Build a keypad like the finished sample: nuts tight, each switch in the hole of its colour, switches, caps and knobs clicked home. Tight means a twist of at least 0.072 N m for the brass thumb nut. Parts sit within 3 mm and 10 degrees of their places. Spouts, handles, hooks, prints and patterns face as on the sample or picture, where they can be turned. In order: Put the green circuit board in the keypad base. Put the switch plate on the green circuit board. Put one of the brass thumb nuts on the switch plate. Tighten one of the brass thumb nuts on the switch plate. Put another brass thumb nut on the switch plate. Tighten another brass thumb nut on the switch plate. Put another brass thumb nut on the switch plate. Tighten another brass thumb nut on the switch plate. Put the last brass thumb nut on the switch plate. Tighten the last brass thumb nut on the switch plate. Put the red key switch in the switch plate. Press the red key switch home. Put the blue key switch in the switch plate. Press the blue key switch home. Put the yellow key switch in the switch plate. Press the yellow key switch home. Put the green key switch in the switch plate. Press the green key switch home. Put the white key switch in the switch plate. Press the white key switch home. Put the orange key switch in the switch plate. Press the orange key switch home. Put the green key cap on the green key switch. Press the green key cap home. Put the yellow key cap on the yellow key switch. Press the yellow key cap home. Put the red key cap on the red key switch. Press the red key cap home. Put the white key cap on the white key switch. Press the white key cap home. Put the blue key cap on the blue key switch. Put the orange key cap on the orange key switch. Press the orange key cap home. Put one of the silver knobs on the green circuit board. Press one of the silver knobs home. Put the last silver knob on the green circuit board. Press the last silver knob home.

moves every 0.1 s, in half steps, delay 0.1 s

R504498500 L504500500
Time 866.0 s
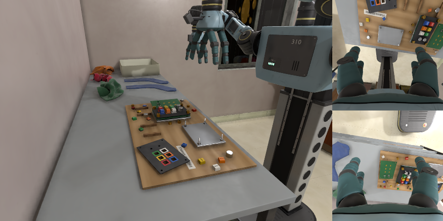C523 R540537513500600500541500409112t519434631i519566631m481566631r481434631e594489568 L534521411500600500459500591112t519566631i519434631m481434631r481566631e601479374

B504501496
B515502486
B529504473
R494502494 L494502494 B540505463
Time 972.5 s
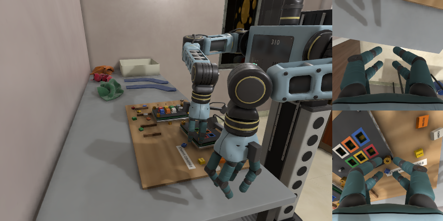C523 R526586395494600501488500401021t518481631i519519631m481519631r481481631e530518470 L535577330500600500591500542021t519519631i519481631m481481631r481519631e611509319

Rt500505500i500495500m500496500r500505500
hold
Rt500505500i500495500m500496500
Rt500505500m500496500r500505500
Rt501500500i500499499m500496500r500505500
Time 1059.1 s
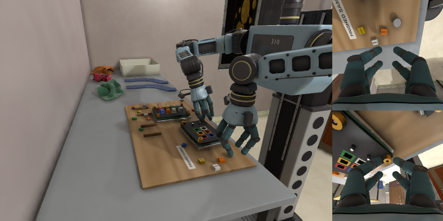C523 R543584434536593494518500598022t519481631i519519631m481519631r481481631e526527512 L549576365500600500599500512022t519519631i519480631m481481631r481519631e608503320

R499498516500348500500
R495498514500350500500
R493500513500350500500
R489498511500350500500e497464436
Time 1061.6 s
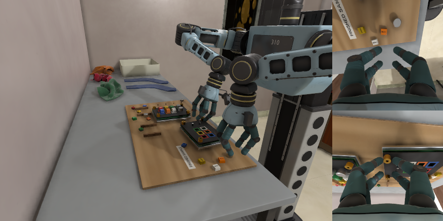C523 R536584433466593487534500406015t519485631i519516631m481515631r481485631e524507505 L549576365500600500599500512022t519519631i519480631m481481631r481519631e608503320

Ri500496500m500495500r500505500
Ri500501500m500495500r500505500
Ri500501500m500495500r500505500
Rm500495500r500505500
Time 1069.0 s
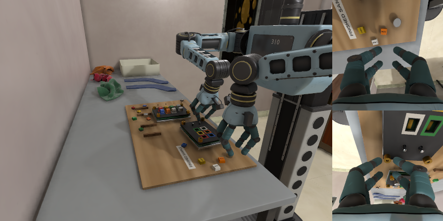C523 R537584438478593529420500440022t518481631i519519631m481519631r481481631e524515492 L549576365500600500599500512022t519519631i519480631m481481631r481519631e608503320

R493498490500356500500
R495500488500356500500
R499500488500358500500
R501500488500370500500
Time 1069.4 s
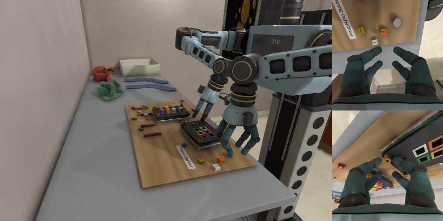C523 R535584435463593504489500401022t518481631i519519631m481519631r481481631e524510498 L549576365500600500599500512022t519519631i519480631m481481631r481519631e608503320

R505498492500388500500
R504498496500426500500
hold
R502500500500486500500
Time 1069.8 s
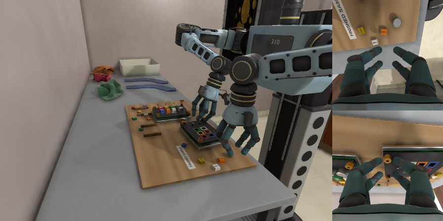C523 R536584433466593486539500408022t518481631i519519631m481519631r481481631e524507506 L549576365500600500599500512022t519519631i519480631m481481631r481519631e608503320

hold
hold
hold
Rt500505500i500494500m500495500r500504501
hold
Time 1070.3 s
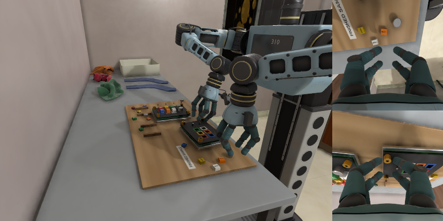C523 R536584433466593485540500409020t518482631i519518631m481518631r481482631e524507506 L549576365500600500599500512022t519519631i519480631m481481631r481519631e608503320

Rt500505500i500494500m500495500r500504500
Rt500505500i500494500m500495500r500506500
Rt501500500i500499500m500495500r500506500
Rt500499500m500495500r500505500
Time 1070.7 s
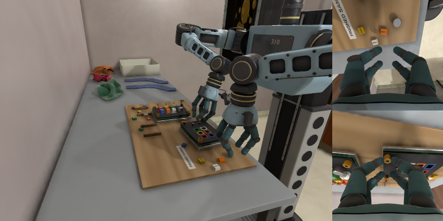C523 R536584433466593485540500408012t518486632i519514632m481512631r481488631e524507506 L549576365500600500599500512022t519519631i519480631m481481631r481519631e608503320

Rm500494500r500506500
Ri500499499m500495500r500506500
Rt500501500i500497499m500497500r500503500
Rt500505498i500492497m500496497r500504497
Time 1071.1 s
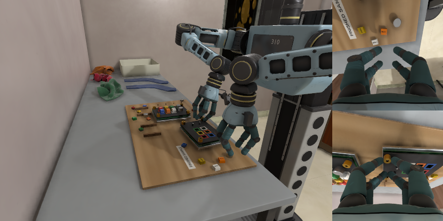C523 R536584433466593485540500408013t518485632i519514632m481507632r481493632e524507506 L549576365500600500599500512022t519519631i519480631m481481631r481519631e608503320

Rt500508497i500487495m500491495r500509495
Rt500509496i500484493m500488493r500512493
Ri500485494
R500498502500502500500
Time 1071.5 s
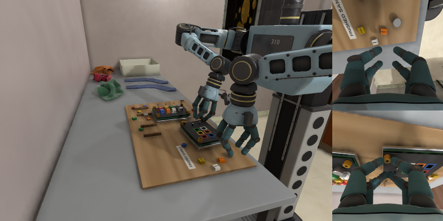C523 R536584433466593485540500408010t518487631i519513631m481505630r481494630e524507506 L549576365500600500599500512022t519519631i519480631m481481631r481519631e608503320

R500498504500522500500r500510495
R499498508500558500500
R499498512500594500500
R501498516500622500500
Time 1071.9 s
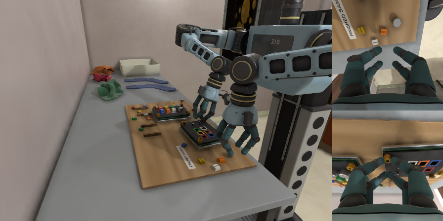C523 R536584434464593494515500401010t518487630i519513631m481505630r481494630e524508502 L549576365500600500599500512022t519519631i519480631m481481631r481519631e608503320

R503498516500636502500
R507498518500642502500
R511498515500642502500
R513498513500642502500
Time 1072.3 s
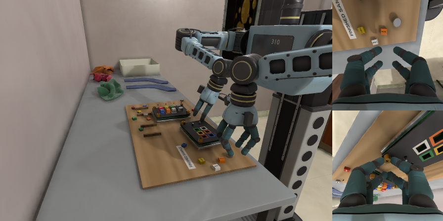C523 R536585437471593522440500420010t518487630i519513631m481505630r481494630e524514493 L549576365500600500599500512022t519519631i519480631m481481631r481519631e608503320

R515498511500644500500
R517498509500644500500
R519498507500644500500e500522506
R518498503500642502500
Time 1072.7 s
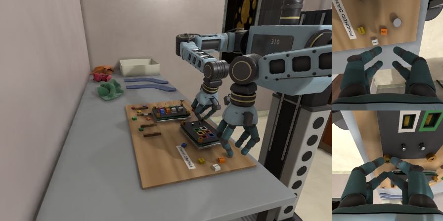C523 R539585439496593536401500489010t518487630i519513631m481505630r481494630e524519492 L549576365500600500599500512022t519519631i519480631m481481631r481519631e608503320

R518498499500642502500
R516498497500644500500
R514498493500644500500
R511498491500644500500
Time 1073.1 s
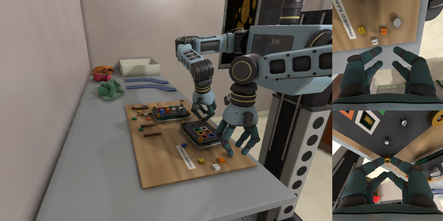C523 R542584438524593527425500566010t518487630i519513631m481505630r481494630e524522498 L549576365500600500599500512022t519519631i519480631m481481631r481519631e608503320

R509498489500644500500
R507498487500644500500
R503498486500644500500
R501498486500644500500
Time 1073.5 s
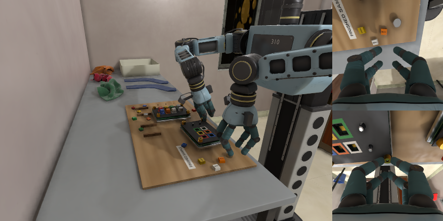C523 R544585435536593501497500600010t518487630i519513631m481505630r481494630e525524510 L549576365500600500599500512022t519519631i519480631m481481631r481519631e608503320

R497498486500644500500e516494575
R493498486500644500500
R491498489500644500500
R487498491500644500500
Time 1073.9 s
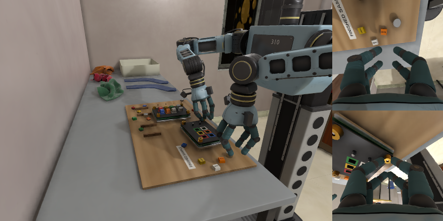C523 R542585432525593474572500570010t518487630i519513631m481505630r481494630e528523522 L549576365500600500599500512022t519519631i519480631m481481631r481519631e608503320

R486498495500644500500
R486498497498644500500
R486498499498644500500
R486498503498644500500
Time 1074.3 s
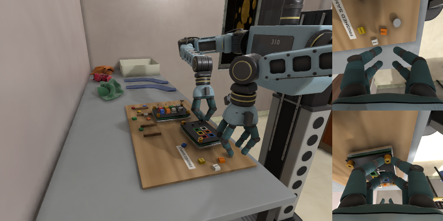C523 R540585431498593464600500495010t518487630i519513631m481505630r481494630e529524526 L549576365500600500599500512022t519519631i519480631m481481631r481519631e608503320

R486498507498638500500t500507498i500484493e491524461
R488498507498624502500e487520453
R492498507498594502500
R496498506498556502500
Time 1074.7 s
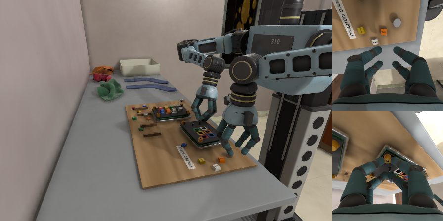C523 R537585432475593474572500431010t518487631i519513631m481505630r481494630e528528519 L549576365500600500599500512022t519519631i519480631m481481631r481519631e608503320

R498498504500526500500
hold
hold
hold
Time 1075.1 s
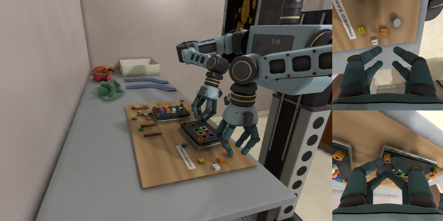C523 R537584432472593477564500423010t518487631i519513631m481505630r481494630e527529517 L549576365500600500599500512022t519519631i519480631m481481631r481519631e608503320

R500498502500498500500t500506498i500488495m500492496r500508496
R502496502500490500500t500502500i500496499m500497499r500503499
R504496500500460500500t500499500i500501500m500501500r500499500
R508498497500424500500t500497500i500503500m500503500r500497500
R512498497500390500500t500495500i500505500m500505500r500495500e512474551
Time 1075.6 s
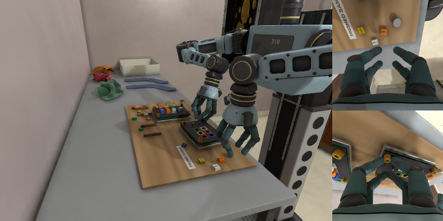C523 R537584432475593474572500431013t518485631i519515632m481507630r481493630e528527520 L549576365500600500599500512022t519519631i519480631m481481631r481519631e608503320

R514500497500370500500t500494500i500506499m500510500r500490500e511472545
R514498499498360498500t500497500i500504500m500510501e508472533
R516498501498356498500i500501500r500493501
R514498503498356498500t500501500
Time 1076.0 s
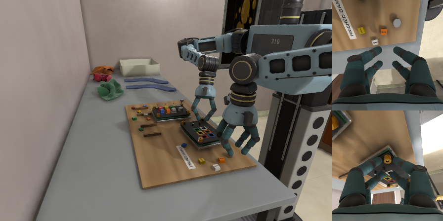C523 R539584431499593464600500497023t518480631i519520632m481516631r481484630e529523526 L549576365500600500599500512022t519519631i519480631m481481631r481519631e608503320

R514498505498356500500m500502500
R513498509498354500500
R513498511498354498500i500500499m500501500r500499500
R511498513498354498500
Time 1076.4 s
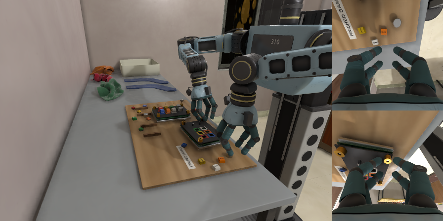C523 R542584432525593475571500571022t518481631i519519632m481518631r481482631e527523521 L549576365500600500599500512022t519519631i519480631m481481631r481519631e608503320

R509498513498354498500
R505498514498354498500
R501498514500354500500e488492415
R499498514500356500500e490484419
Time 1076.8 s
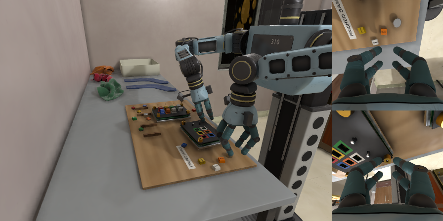C523 R543584435537593502495500600022t518481631i519519631m481519631r481481631e525524508 L549576365500600500599500512022t519519631i519480631m481481631r481519631e608503320

R495498514500356500500
R493500515500356500500
R491498513500356500500
R489498509500356500500
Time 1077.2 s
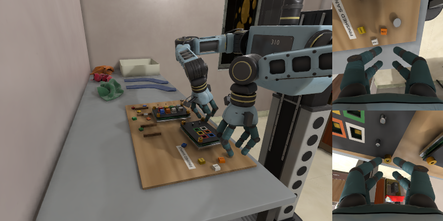C523 R542584438523593528423500564022t518481631i519519631m481519631r481481631e524521497 L549576365500600500599500512022t519519631i519480631m481481631r481519631e608503320

R488498505500356500500
R486500503494356498500
R486502501486356497500
R484502501479356491500
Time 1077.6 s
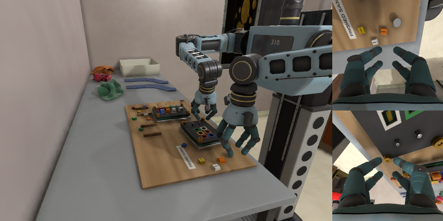C523 R539584438496594535401500486022t518481631i519519631m481519631r481481631e524518493 L549576365500600500599500512022t519519631i519480631m481481631r481519631e608503320

R486502499477356486500
R486502495480356479500e499480564
R487504491482358477500
R491504487488370473500
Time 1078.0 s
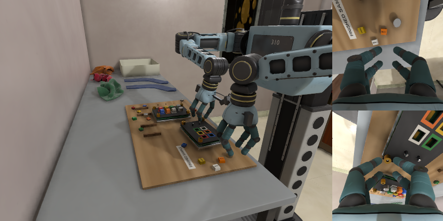C523 R536585437483598513443501418022t518481631i519519631m481519631r481481631e524515503 L549576365500600500599500512022t519519631i519480631m481481631r481519631e608503320

R493506486490388473500
R495504490495426480500
hold
hold
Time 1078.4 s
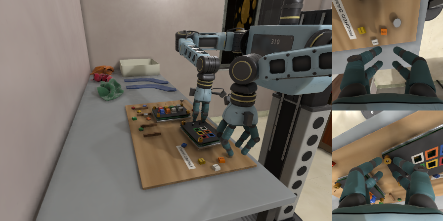C523 R535586435493600500498500400022t518481631i519519631m481519631r481481631e524515508 L549576365500600500599500512022t519519631i519480631m481481631r481519631e608503320

hold
hold
R502498502500500500500
Rt500505500i500496500m500495500r500505500
hold
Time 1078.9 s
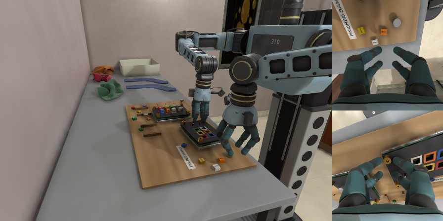C523 R535586435494600500501500400020t518482631i519519631m481518631r481482631e524515508 L549576365500600500599500512022t519519631i519480631m481481631r481519631e608503320

Rt500505500i500496500m500495500r500505500
Rt500505500i500496500m500495500r500505500
Rt500501500i500496500m500495500r500505500
Ri500496500m500495500r500505500
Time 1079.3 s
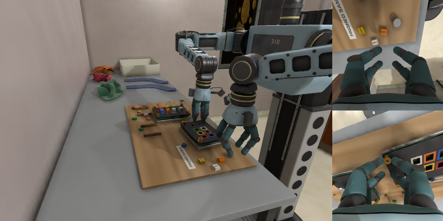C523 R535586435494600500501500400012t518486632i519515631m481512631r481488631e524515508 L549576365500600500599500512022t519519631i519480631m481481631r481519631e608503320

Rt500499499i500501500m500495500r500505500
Rm500495500r500505500
Rt500502500i500499500m500497500
Rt500511496i500484494m500487493r500513493
